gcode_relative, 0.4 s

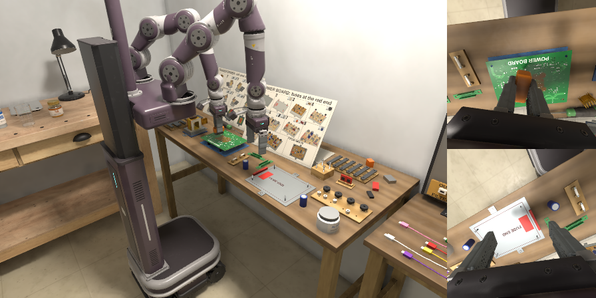R 242 -416 159, -1 0 -100, 30 95 0, 94. L 294 -93 109, 1 0 -100, 28 96 0, 23. Base. Camera -436 -1152 678, 51 72 -47, 80 -60 -5

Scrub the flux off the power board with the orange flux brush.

T1 G91 G1 X-0.6 Y-1.1 Z-0.3
T2 G91 G1 X-0.5 Y-1.0 Z0.1 A0.0 B0.0 C0.0 S0.0
M100 (base) 1.4 8.4 0.0
